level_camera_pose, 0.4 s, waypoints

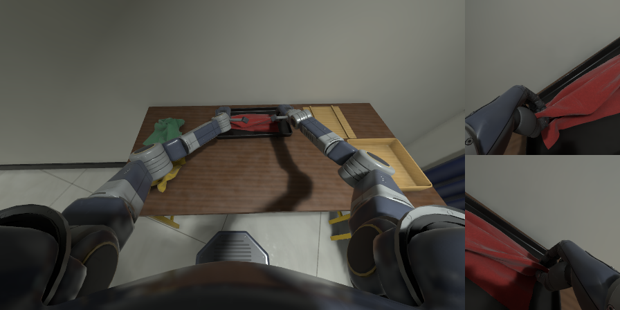R 252 624 641, -7 95 31, -4 -31 95, 1, tips 16 42 123, 21 58 126, 4 58 125, -13 52 122, -27 55 109. L -28 624 624, 3 95 32, 4 32 -95, 3, tips 16 -41 123, 21 -58 125, 4 -59 124, -12 -55 121, -28 -57 109. Base. Head 0 57. Camera 673, 0 84 54, 100 0 0
R563656410493595531496469595001t500500500i500500500m500500500r500500500l500500500 L493656406503595532504532405003t500500500i500500500m500500500r500500500l500500500 B500500500 E500500

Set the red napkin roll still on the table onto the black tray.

R563656409493595531496469595000t501508497i500493498m500497499 L493656405503595532504532405000t501493498i500506498m500502499
